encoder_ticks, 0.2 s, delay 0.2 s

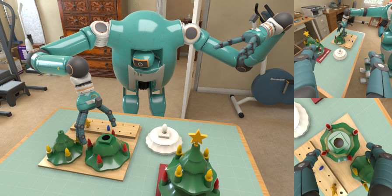R joints 75 67 -42 106 75 -78 99, 562 -207 114, 26 22 -94, 68 -73 2, 116, tips 0 -67 146, 12 66 147, -12 66 147. L joints 43 63 34 107 -56 95 -127, 428 290 365, 19 -89 -40, -98 -19 -4, 126, tips 0 75 145, 12 -74 147, -12 -74 147. Torso joints 385. Base. Camera 1129 -82 553, -87 8 -48, 8 100 1
2901,2814,1567,3256,2905,1162,3172,116,0,-67,146,12,66,147,-12,66,147,2537,2761,2431,3265,1407,3133,608,126,0,75,145,12,-74,147,-12,-74,147,385,0,0,2048

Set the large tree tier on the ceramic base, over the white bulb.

2875,2823,1570,3293,2865,1229,3244,116,0,-67,146,12,67,147,-12,65,146,2536,2760,2431,3265,1406,3133,607,126,0,75,145,12,-74,147,-12,-74,147,386,0,0,2048
